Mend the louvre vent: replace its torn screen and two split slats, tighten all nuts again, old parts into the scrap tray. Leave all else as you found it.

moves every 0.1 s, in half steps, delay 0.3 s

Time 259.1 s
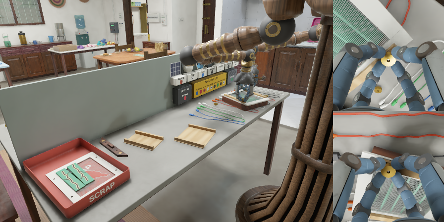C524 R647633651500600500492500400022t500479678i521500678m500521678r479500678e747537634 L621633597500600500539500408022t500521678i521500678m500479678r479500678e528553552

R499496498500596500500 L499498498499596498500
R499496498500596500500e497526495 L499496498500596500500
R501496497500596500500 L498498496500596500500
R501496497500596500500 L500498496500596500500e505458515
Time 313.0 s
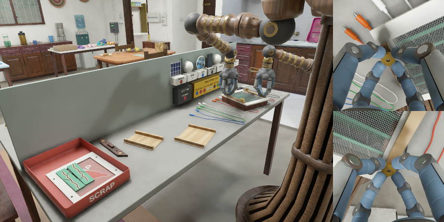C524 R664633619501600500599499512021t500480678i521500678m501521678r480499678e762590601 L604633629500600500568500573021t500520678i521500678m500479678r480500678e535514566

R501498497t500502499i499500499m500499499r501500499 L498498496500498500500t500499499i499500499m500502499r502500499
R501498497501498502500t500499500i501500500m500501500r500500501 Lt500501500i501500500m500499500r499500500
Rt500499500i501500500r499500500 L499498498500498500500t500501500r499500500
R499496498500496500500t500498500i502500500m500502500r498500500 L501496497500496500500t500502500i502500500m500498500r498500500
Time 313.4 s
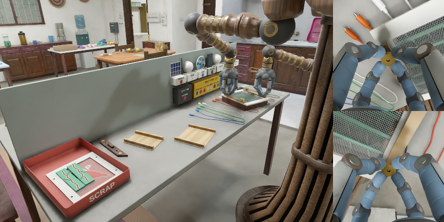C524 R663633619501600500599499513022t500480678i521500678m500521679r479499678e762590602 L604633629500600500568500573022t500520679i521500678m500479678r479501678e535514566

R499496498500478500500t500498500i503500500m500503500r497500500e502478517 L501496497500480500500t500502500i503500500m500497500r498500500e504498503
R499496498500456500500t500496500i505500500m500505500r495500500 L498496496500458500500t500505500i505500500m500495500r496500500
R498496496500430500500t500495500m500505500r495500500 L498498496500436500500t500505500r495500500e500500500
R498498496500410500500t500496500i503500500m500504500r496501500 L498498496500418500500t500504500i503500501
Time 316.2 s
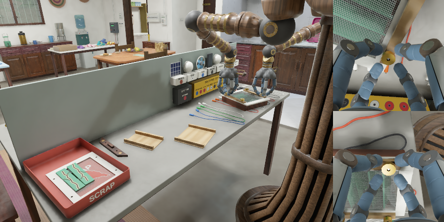C524 R663633619500600500480500402037t500472679i529500678m500528679r471500678e759522632 L604633629500600500520500402037t500529679i528500679m500472679r471500679e536512567

R499498498500400500500e475464508 L499498498500406500500e503500501
R501498497500406500500 L499500498500412500500
R499498498500422500500 L499500498500428500500
R498502496500444500500t500504500i497500500m500497500r503500500 L500500496500448500500t500496500i496500500m500504500r505500500e504500503
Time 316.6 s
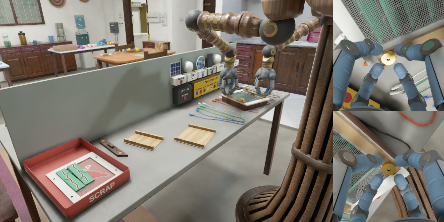C524 R663633619500600499554499416037t500472679i529500678m500528679r471500678e754513633 L604633629500600500579500439037t500529679i528500679m500472679r471500679e537511567

R499500498501470502500t500505500i496500500m500496500r504500500 L500500496502472499500t500495500i495500500m500505500r506500500
R501500497501490502500t500505500i496500500m500496500 L501500497502490499500t500495500i495500500m500505500r506500500
R501500497500498500500t500505500i496500500m500495500r504500500 L501500497500498500500t500495500i495500500m500506500r505500500
R499500498500502500500i496500500m500495500r504500500 L499498498500504500500t500497499i496500498m500504498r505500498
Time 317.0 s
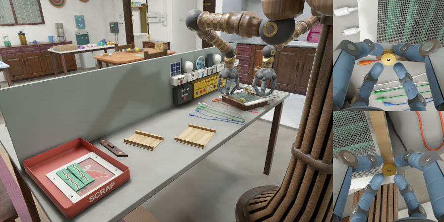C524 R663633619500600500589499454034t500474679i528500679m500527679r472500678e750508634 L603633629500600499599500483033t500526679i527500679m500473679r473500679e537510568

R499498498500514500500t500501500i496500500r504500500 L499498498500518500500t500495497i492500496m500508496r508500496
R498498496500528500500t500502499i498500499m500498499r501500499e498506501 L499498498500536500500t500496498i494500497m500505497r506500497
R498498496500542500500t500505497i495500497m500494496r505500497 L499498498500554500500
R498498496500552500500t500506497i494500496m499493496r506500497 L499498498502570499500t500496498m500505498r506500497e501508502
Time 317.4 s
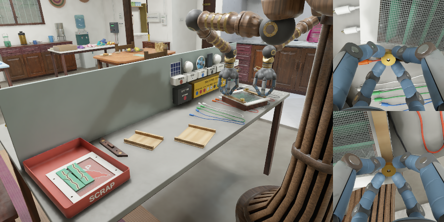C524 R663633619500600500589500454024t500479679i523500679m500522679r477500679e751508634 L604633629500600500598500482023t500522679i522500679m500479678r479500679e537510568

R501498497500562500500i493500497 L498498496502584499500i493500497r507500497
R500498496502570499500t500505498m499493497 L498498496500592500500t500495498m501506498e500504500
R500498496502572499500i494501498 L499498498500594500500
R498498496500572500500 L501498497501594502500m500506497e504504503
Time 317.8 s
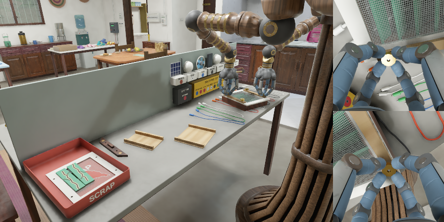C524 R663633619500600499568500427022t500480678i521500678m501521678r480500677e752510634 L604633629500600500581500441022t500521678i521500678m500479678r480500679e537511567

R499498498500572500500e510526497 L500498496500596500500
R498498496500572500500 L498498496500596500500
R498498496500572500500 L499498498500594500500e501512502
R498498496500572500500 L499498498500594500500e500504500
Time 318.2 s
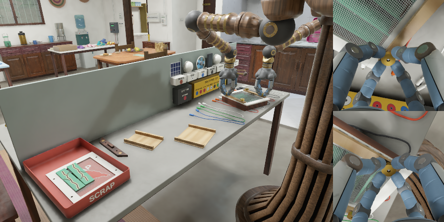C524 R663633619500600500520500402021t500480679i521500678m500521678r480500677e756516633 L604633629500600500523500403021t500521678i521500678m500479678r480500679e537512567

R500498496500570500500 L501498497500596500500
R498498496500570500500e507528496 L500498496500596500500e498510501
R498498496500572500500 L498498496500596500500e500502500
R499498498500572500500 L499498498500596500500
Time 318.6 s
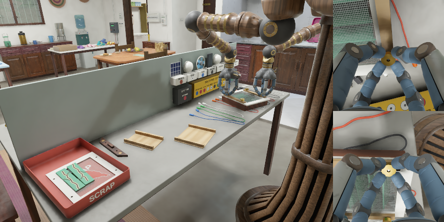C524 R663633619500600500466500406021t500480679i521500678m500521678r480500677e759522631 L604633629500600500453500412021t500521679i521500678m500479678r480500679e536512567

R499498498500572500500 L501498497500594500500e500506500
R499498498500572500500 L501498497500594500500
R499498498500572500500e505530493 L499498498500596500500i493502496m501506497r507500496e501506502
R499498498500570500500 L499498498500594500500
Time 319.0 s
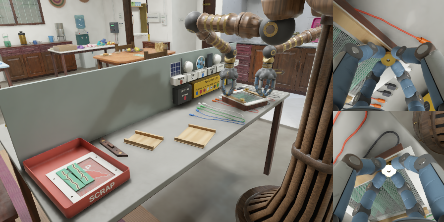C524 R663633619499600500422499437021t500480679i521500678m500521678r480500677e762529630 L604634629500600500406500466021t500521679i521500678m500479678r480500679e536513567

R498498496500564500500 L498498496502584499500e500502500
R498498496500556500500 L498496496502572499500
R499498498500542500500 L501496497500558500500t500495497i496500498
R499498498500528500500 L502498499500540500500i499499500r511501495
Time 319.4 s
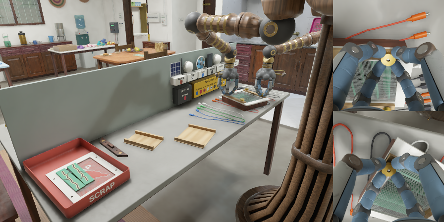C524 R663633619499600500401499485021t500480679i521500678m500521678r480500677e764536628 L604634629500600500406500535022t500521679i521501678m500480678r480500678e536513567

R499498498500514500500 L501498497500520500500m500505498r512501495
Rt500504498i495500497m500495497
R499498498502500499500i496500498m500495498r504500498 Lt500496498i499499500m498502499r507501497
Rt500503498i497501498m500496498r503500498 Lr507501496
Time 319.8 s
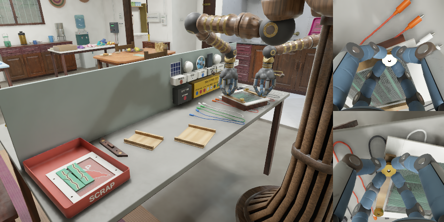C524 R663633619499600500401499514021t500480679i521500678m500521678r480500677e765541626 L604633629500600500426500567021t500521678i519502677m501480678r478499679e536514566

Lt500495497i497499499m498503498r509501495
Lt500494497i496499498m499505498r510501495
Rt500503499m499496498
Lm499504498
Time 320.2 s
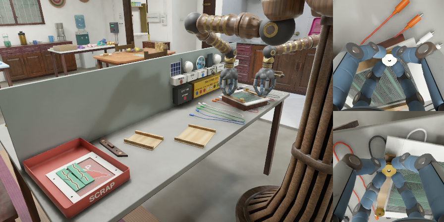C524 R663633619500600500401500514022t500480678i522500678m501521678r480500677e765542626 L604633629500600500426500568022t500521679i520501678m500480678r478500679e536514566

Li497499499
hold
hold
hold
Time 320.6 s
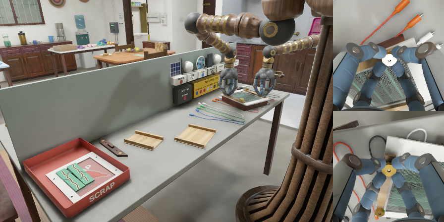C524 R663633619500600500401500514022t500480679i522500678m500521678r480500677e765542626 L604633629500600500426500567021t500521678i520501678m500480678r479500679e536514566

hold
hold
hold
hold
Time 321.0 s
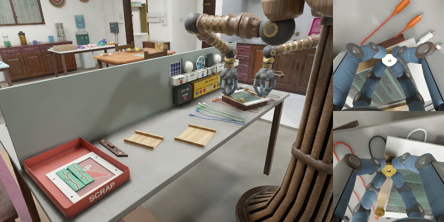C524 R663633619500600500401500514022t500480679i522500678m500521678r480500677e765542626 L604633629500600500426500567021t500521678i520501678m500480678r479500679e536514566

hold
hold
hold
Lt499494497i498499499m498503499r510502495
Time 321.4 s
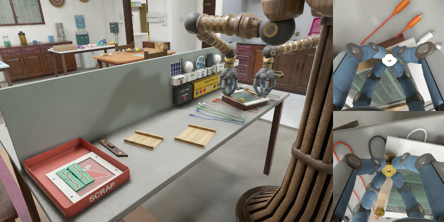C524 R663633619500600500401500514022t500480679i522500678m500521678r480500677e765542626 L604633629500600500426500567021t500521678i520501678m500480678r479500679e536514566

hold
hold
hold
hold
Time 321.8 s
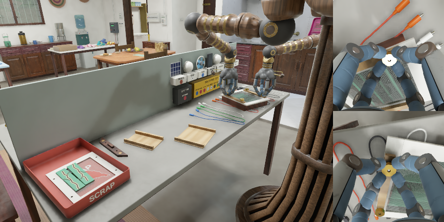C524 R663633619500600500401500514022t500480679i522500678m500521678r480500677e765542626 L604633629500600500426500567021t500521678i520501678m500480678r479500679e536514566

Ri497500499r502500499 Lt499495497r509502495
R499496498500498500500t500501499i499500499m500499499r501500499 Lt500498499i499500500m500501499r504501498
Rt500499500i501500500m500501500r499500500 L498496496500498500500t500501500i501500500m500499500r499500500
R499496498500496500500t500499500i501500500m500501500r499500500 L498496496500494500500t500501500r499500500e504494503
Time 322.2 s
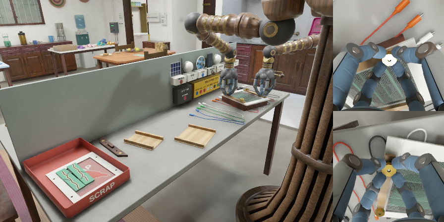C524 R663633619500600500401500514022t500480679i522500678m500521678r480500677e765542626 L604633629500600500426500567022t500521678i520501678m499480678r479500679e536514566

R498494496500484500500t500498500i502500500m500502500r498500500 L499496498502478499500t500502500i502500500m500498500r499500500
R498494496500472500500t500498500i502500500m500502500r497500500 L500494500502458499500t500502500i503500500m500497500r498500500
R498498496500456500500t500495500i504500500m500505500r495500500e489476510 L499496498500434500500t500504500i505500500m500495500r495500500e504504503
R498498496500444500500t500494500i504500500m500505500r495500501 L499498498500414500500t500504500i506500501m500494501
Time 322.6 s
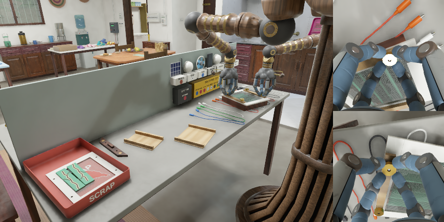C524 R663633619500600500401500511025t500478679i523500678m501523679r479500677e765541626 L603633629500600500423500564024t500523679i521501678m499479678r476500679e536513567

R498498496500438500500 L500500500500406500500t500503500i505499501m501495501e504500503
R497498495500436500500r497500501 L499498498500404500500t500502500
R500498496500436500500r498500501 L500496500500404500500e504500503
R498498496500438500500 L499498498500406500500i501500500
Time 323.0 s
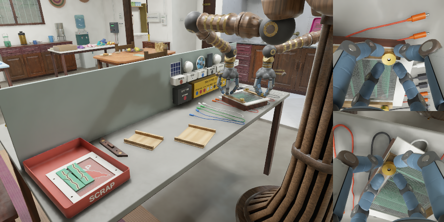C524 R663632619500600500403500475035t500472679i527500678m501527678r474500677e764536628 L604633629500600500401500516034t500527679i526501678m499474679r472500679e536513567

R499498498500438500500r499500501e485468510 L499498498500406500500e504502503
R499498498500440500500 L498500496500408500500
R501498497500450500500 L499500498500424500500e504502503
R498500496500464500500t500503500i498500500m499498500r503500500 L501502497500446500500t500498500i497500500m500503500r504500500
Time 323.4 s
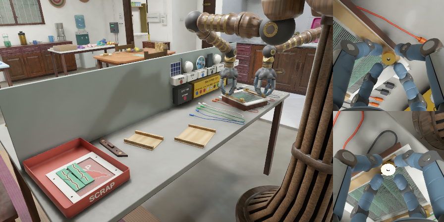C524 R663632619500600500426500433037t500471679i528500678m501528678r472500678e762530630 L604633629500600500415500447037t500529679i528500679m500472679r472500679e536512567

R499502498500482500500t500505500i496500500m499496500r505500500 L501500497502470499500t500496500i495500500m500506500r506500500
R499500498500494500500t500505500r505500500 L498500496t500496500i495500500r506500499
R501500497502498499500t500505500i496500500m500496500r505500500 L498500496500498500500t500496500i495500499m500506499r506500499
Rt500504500i496500500m500496500r505500500 Lt500496501i495500500
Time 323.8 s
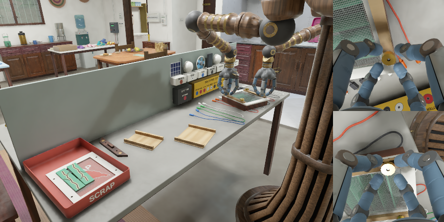C524 R663633618500600499452499412035t500473679i527500678m500527679r473500679e760525631 L604633629500600500452500412035t500528679i527500679m500473679r473500679e537512567

R499500498500512500500t500501500i496500500m500496500 L499500498500516500500t500500499i499500500m500501500r501500500
R498500496500526500500t500503498i497500498m500497498r504500497 L498500496500532500500t500498498i496500497m500505497r505500497
R498502496500532500500t500506497i493500496m500493496r508500495 L498502496500540500500t500495497i491500495m500510495r510500495e504506504
R498502496500536500500t500509495i489501494m500489494r512500493 L501502497500542500500t500492496i487500493m500514493r514500493
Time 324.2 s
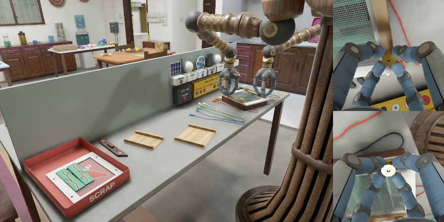C524 R663633619500600500452500412025t500478679i523500679m500523679r478500680e759525631 L604633629500600500453500412025t500523679i522500679m500478679r478500679e537512567

R500500496500536500500t500509495i488501493m500488494r513499493 L501500497500544500500i486500493m501514493r514499493
R500498496501536502500t500510495i487500493m500487493r514499493 L500500496500544500500t500492496r514498492e500506500
R498498496500536500500e504514498 L498500496500544500500m501513493
R498498496500536500500 L498498496500544500500t500493496
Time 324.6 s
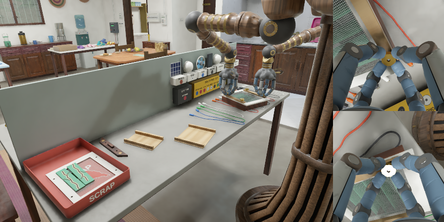C524 R663633619500600500432500427022t500479678i521500678m500521678r479500678e760528630 L604634630500600500429500430021t500521677i520500678m499481678r480502678e537512567

R498498496500536500500m502488494r514501493 L498498496500544500500
R498498496500536500500 L498498496500544500500e500502500
R499498498500536500500t500508496i490499495m502490495r511500494 L501498497500542500500
R499498498500536500500t500506497i492499496m501493496r509500495 L501498497500542500500
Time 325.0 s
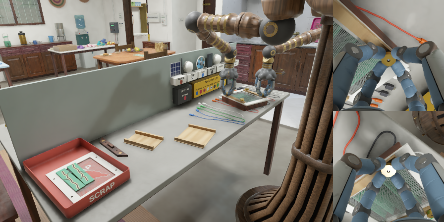C524 R663634619500600500415499448022t500480678i521500677m499521677r480500678e762531629 L604634629500600500410500457020t500520677i520500677m499481678r481501678e536513567

R499498498500534500500 L499498498502544499500e500504500
R499498498502534499500m500492496r509499496 L499498498502544499500
R499498498502536499500 L499498498500544500500i486501493m502513493r513497493
R498498496500536500500e500514496 L499498498500544500500e504506500
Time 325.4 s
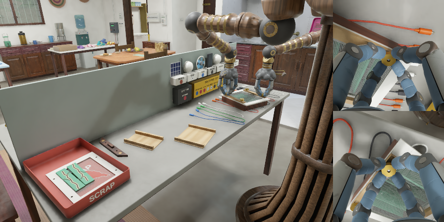C524 R663633619499600499404499473023t500479678i522499678m500521678r480501678e763536628 L604634629500600500401500489020t500521677i520500677m499481678r481501678e536513567

R499498498500536500500 L499498498500544500500
R499500498500536500500 L499498498500542500500t500496498i491501495m502508495r509497495
R499498498500536500500i491502496m498492496r508497496 L500498496500542500500t500495498i489501495m502510495r510497495e504502503
R499498498500536500500t500507496i490503495m497491495r509496495 L500498496500544500500t500496498i491502495m502508496r509496496
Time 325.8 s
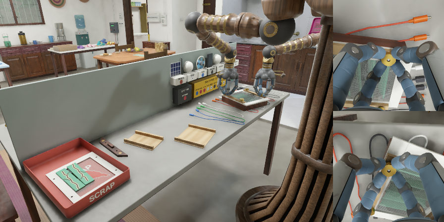C524 R663633619500600500400500500023t500479678i522499678m501522678r480501678e764539627 L604634629500600500403500523020t500521677i520500678m499481678r481501678e536513567

R499500498500536500500m497492496r508496496 L501498497500544500500
R498500496500536500500i488504494m498491495r508499496 L499498498500544500500t500494497i490502494m503510495r511496494
R498498496502536499500t500508496i487503493m499490495r509499495 L499498498502544499500t500493496i488502493m503511494r512496493e500504500
R499498498502536499500t500506497i489503495m499491496r508499496 L499498498502544499500t500494497i489502494m503510495r511497494
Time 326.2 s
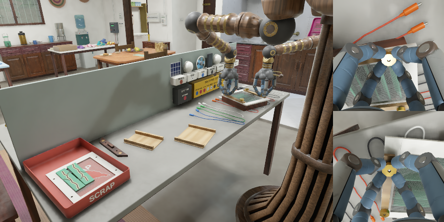C524 R663633619500600500404500527022t500480678i522498678m501521677r481499677e765543626 L604634629500600500415500553021t500521677i520500678m499481677r480501678e536513567

R499498498500536500500t500505498i491503496m498493497r506498497e498514496 L498498496500544500500t500495497i490502495m503509495r509496495
R499498498500536500500t500506497i490504495m497492496r507497496 L500498496500544500500t500494497i489504494m504510495r511496494
R499498498500536500500t500507496i489504494m496491495r509497495 L501498497500544500500t500493496i487505493m505512494r513494493e504500503
R499498498500536500500t500508496i487504493m496489495r510497495 L501498497500544500500t500492496
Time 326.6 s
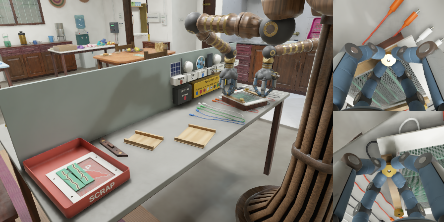C524 R663634618500600500415500552021t500480677i521498677m502521677r481501677e766548624 L604634630500600500437500578020t500521677i520498677m498481677r480502678e536514567

R499498498500536500500t501509495i486505492m496489494r511497494 L501498497500544500500i487506493
R499498498502536499500r511496494 L498498496500546500500i486508493m506512494r513493493
R499498498502536499500 L498498496500546500500e500502500
R499498498500536500500 L496498497500544500500i485511492m508510494r512495494
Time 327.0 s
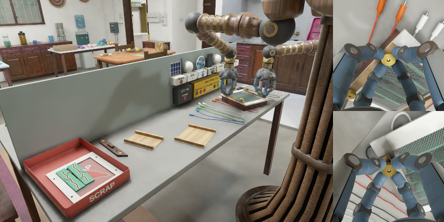C524 R663634618500600499431500573020t500480678i521498677m502520677r481501677e767552622 L604634630500600500466500594021t500522677i520497677m497481677r481503677e536514567

R499498498500536500500 L496500497500542500500m509509495r509500495
R499498498500532500500 L499500498500538500500e500504500
R499498498502520499500t501508496i486507493m494488494r510494495 L501500497500524500500i488513493m501507497r511500494
Lt500489494m499506497
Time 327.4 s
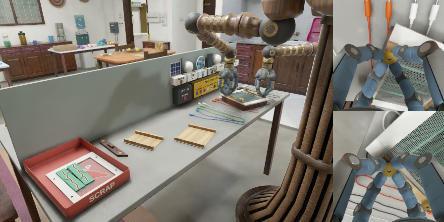C524 R663634618500600500453500588020t500481677i521498677m502520677r481501677e767556620 L604634629500600500498500600020t500523678i520496677m501483676r482498677e536514567

hold
Rt501509495i486508492m493489494 Lt500488494i487506493
L499498498
Rt501509495i486509492m492489494r511493494
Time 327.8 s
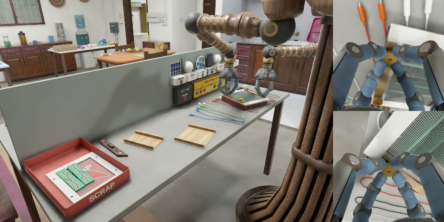C524 R663634618500600500464500593020t500480678i521498677m503520677r481501677e767559619 L603634630500600500512500599020t500524678i520503677m502484676r480500678e536514567

Lt500488494i487503493m499506497r513500494
hold
Rt501507496i488507493m496490495r509496495 Lt500490494i489502494m499506497r511501494
Rt500503498i495503497m498496498r504497498 L500500496t500496498i495501498m500502499r505500498
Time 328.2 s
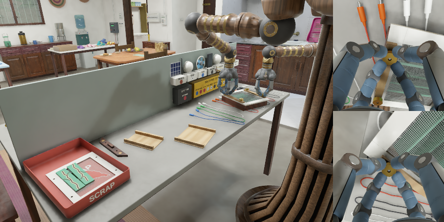C524 R663634618500600500464500593020t500480677i521498677m502520677r481501677e767559619 L603634630500600500512500599020t500523678i520504677m502483677r480499678e536514567

Rt500499500i500499500m500501500r499500500 L502500495t500501500i501500500m501500500r500499500
Rt500499500i501500500r499500500 L502500495t500501500m500499500r499500500
R499498498t500499500i501500500m500502500r498500500 L502500495500502500500t500501500i501500500m500498500r498500500
R501484497t500498500i502501500m500502500r498500500 L500484496t500502500i502500500m500497500r497500500
R501466497t500499500i501501500m500501500r499500500 L501464493t500500499i500500499m500498500r499500500
